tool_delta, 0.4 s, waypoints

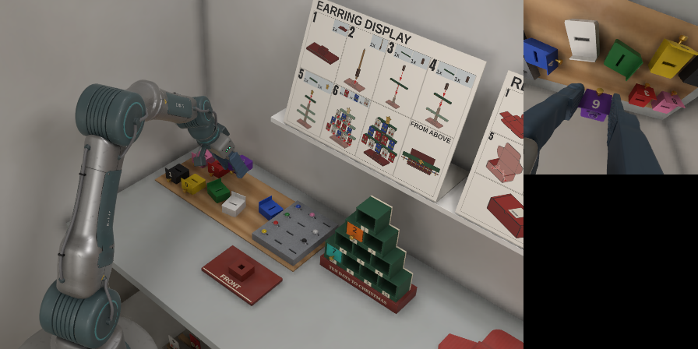R -90 1183 1538, 31 89 33, -72 -1 69, 43. Base. Camera 1277, 0 62 78, 100 0 0

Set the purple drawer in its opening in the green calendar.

R546354463500500500497 B500500500
